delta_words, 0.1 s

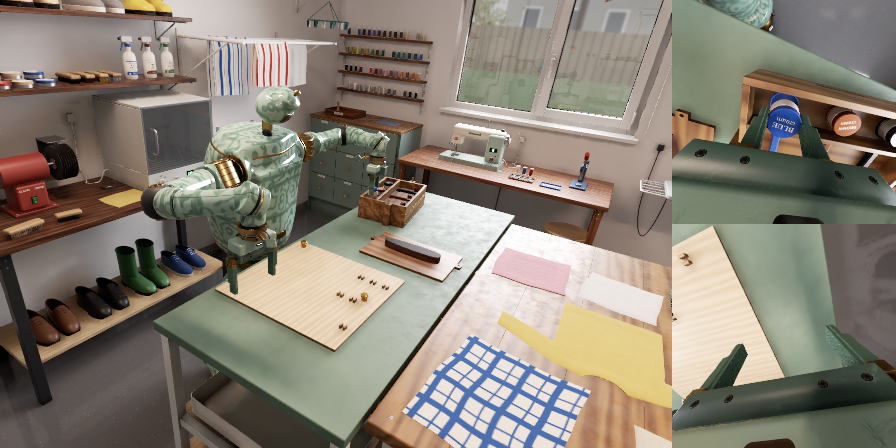R -166 582 902, 1 100 0, -64 0 -77, 110. L 207 639 1753, 0 100 0, 44 0 90, 41. Base. Camera 757, 3 42 91, 100 -7 0

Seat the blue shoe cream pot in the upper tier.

R right 0 L down 15 tipaway 0 close 9 B500500500
